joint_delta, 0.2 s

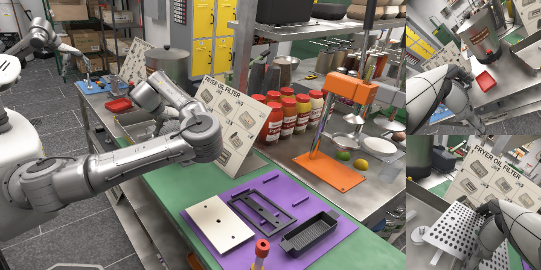R joints 94 54 -68 111 -113 89 -90, 583 -73 109, 5 9 -99, 98 -19 4, 104, tips 8 -17 129, 25 120 130, 6 119 132, -11 120 128. L joints 6 91 35 124 93 -94 36, 464 491 232, 0 0 -100, -100 0 0, 104, tips 9 10 133, 25 -112 135, 7 -113 135, -11 -113 131. Torso joints 586. Base. Camera -10 -840 676, 61 60 -51, 72 -69 4

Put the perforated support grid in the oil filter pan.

R519415489465483522543500t496510502i499493502m500495500r500495502 L500499501500500500500500 B500500500
